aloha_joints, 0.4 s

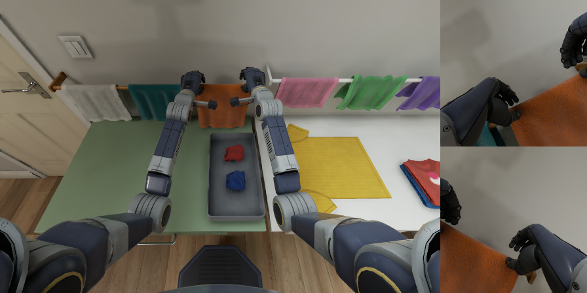R joints -6 35 -3 69 7 -20 3, 743 -93 1103, 70 21 -68, 69 1 72, 21, tips 15 29 124, 21 65 125, 4 65 125, -13 65 122, -27 67 109. L joints -10 35 -1 66 -5 -17 14, 743 75 1090, 71 -20 -68, -69 -1 -72, 16, tips 15 -31 125, 21 -62 126, 4 -62 125, -12 -63 122, -28 -65 109. Torso joints 708. Base. Head 0 55. Camera 106 0 1559, 57 0 -82, 0 -100 0
[-0.176, 0.604, -0.010, 1.159, -0.095, -0.298, 0.242, 0.16, 0.015, -0.031, 0.125, 0.021, -0.062, 0.126, 0.004, -0.062, 0.125, -0.012, -0.063, 0.122, -0.028, -0.065, 0.109, -0.103, 0.610, -0.045, 1.199, 0.116, -0.345, 0.052, 0.22, 0.015, 0.029, 0.124, 0.021, 0.065, 0.125, 0.004, 0.065, 0.125, -0.013, 0.065, 0.122, -0.027, 0.067, 0.109, 0.708, 0.000, 0.000, 0.000, 0.000, 0.961]

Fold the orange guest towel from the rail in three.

[-0.176, 0.605, -0.010, 1.157, -0.095, -0.297, 0.242, 0.16, 0.015, -0.032, 0.124, 0.021, -0.062, 0.126, 0.004, -0.062, 0.125, -0.012, -0.063, 0.122, -0.028, -0.065, 0.109, -0.099, 0.605, -0.051, 1.174, 0.125, -0.314, 0.047, 0.22, 0.015, 0.029, 0.124, 0.021, 0.064, 0.125, 0.004, 0.065, 0.125, -0.013, 0.065, 0.122, -0.027, 0.067, 0.109, 0.708, 0.000, 0.000, 0.000, 0.000, 0.961]
